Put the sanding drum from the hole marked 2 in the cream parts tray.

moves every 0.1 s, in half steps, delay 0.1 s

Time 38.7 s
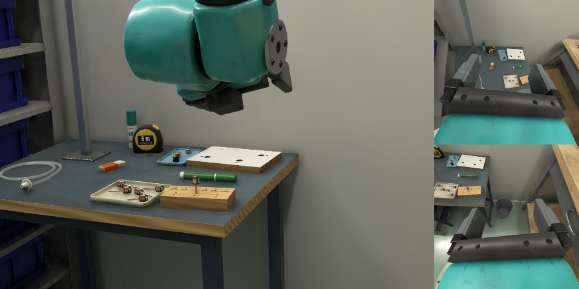C515 R509532449539539583592474469094 L405485538560535572578492438094

hold
R498502506500498502500
R495504514500496504492
R488508533498494508500
R479512551497490514485
R472520570493486520500
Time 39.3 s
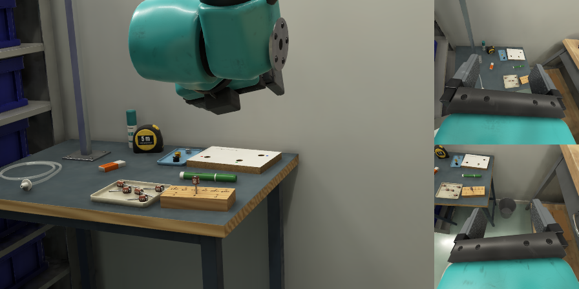C515 R507533454534541584594478473082 L405485538560535572578492439094

R466528582489486527491
R461534588486488529500
R461538588483490527490
R463540586479494525500
R464544582477500523491
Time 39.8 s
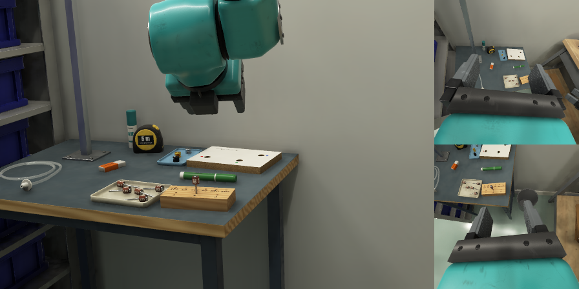C515 R498542476513557581599499485060 L405485538560535572579492439094

R464546582475504517500
R466548580473508513494
R471540564478510509500
R484526539486508505500
R489518523492504502500
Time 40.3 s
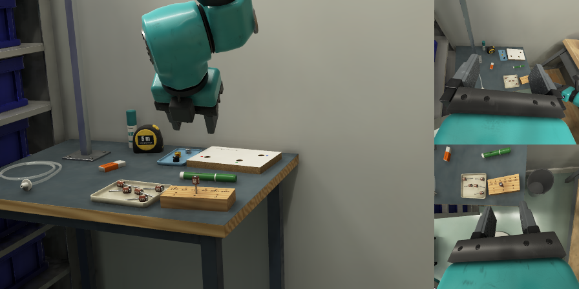C515 R489553496508574567597509478046 L405485538560535572579492439094

R491516521494504500500
R495514522494506500500
R495514520494506500500
R493514520494506500500
R490522529492510498496
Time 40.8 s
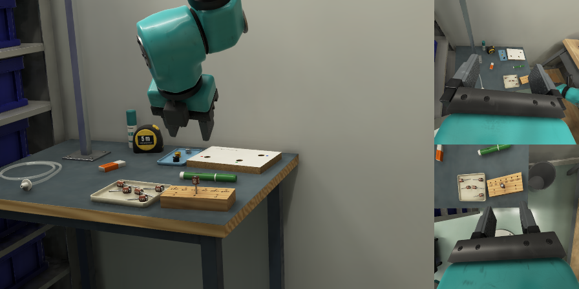C515 R487557502510578561596509474046 L405485538560535572578492439094

R487542551488516497500
R484556567486520497500
R487564565486522495500
R493556554490520495500
R500546540494516494500
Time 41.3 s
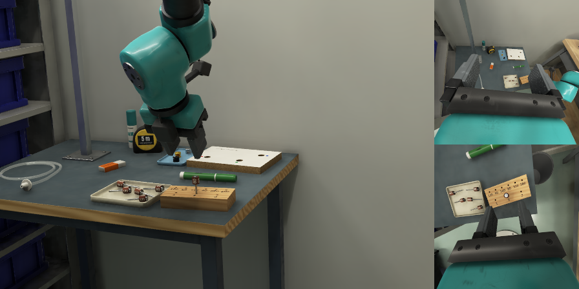C515 R484570516520584550591503458042 L405485538560535572579492439094

R503532524496512496500
R503516510
R502504504
hold
hold
hold
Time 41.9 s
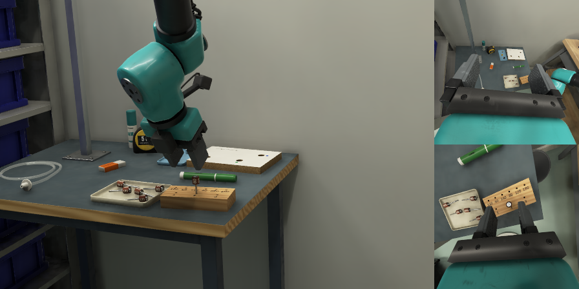C515 R484576520525585546588500452042 L405485538560535572578492439094

R504502502500500500495
R508506506500500500490
R511516511
R513524515500500500494
R513528517
R509528516
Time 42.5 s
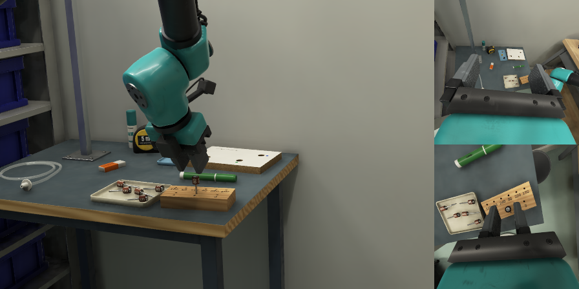C515 R487579523526585546588500452026 L405485538560535572578492439094

R507522512
R504512508
R502506504
hold
hold
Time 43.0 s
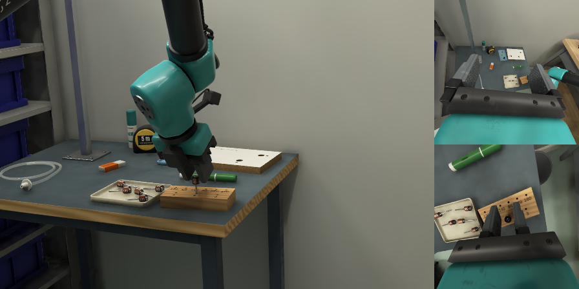C515 R488584525525585546588500452026 L405485538560535572578492439094

R500500500500500500474
hold
hold
hold
hold
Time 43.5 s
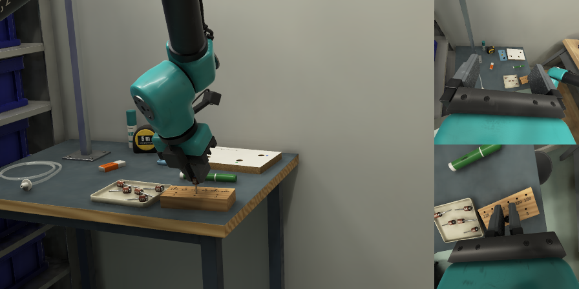C515 R488584525525585546588500452012 L405485538560535572578492438094

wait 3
R500490500500500500506
R500480500
R498470502
R492466506
R469466522504500498506
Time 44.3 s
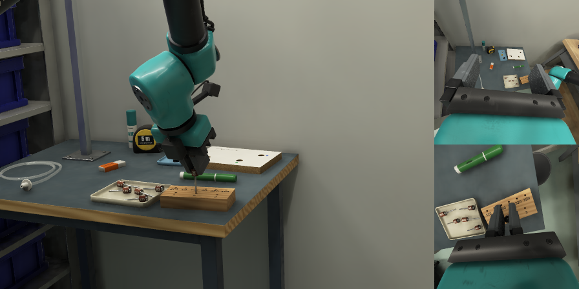C515 R488579526526585546588500452012 L405485538560535572578492438094

R444470537510500495500
R423480548514498491500
R415492555516498491500
R413504557516500491500
R419514550516500491500
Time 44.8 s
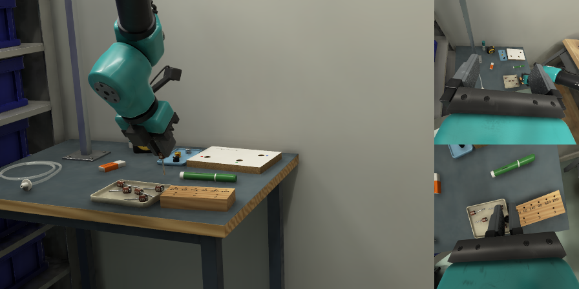C515 R470574537529578555588500453012 L405485538560535572579492439094

R434522542512498493500
R457524526508500496500
R479520513
R490510505
R500504500
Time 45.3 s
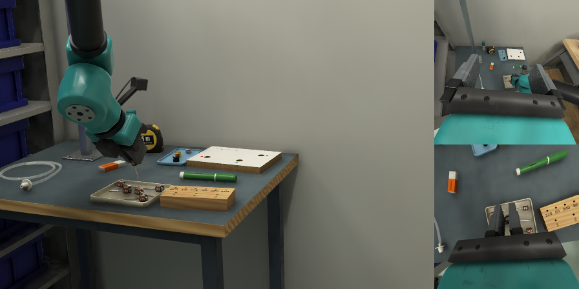C515 R457579545533572561588500453012 L405485538560535572578492439094

hold
hold
hold
R502510500500498500509
R502520498
R500526498
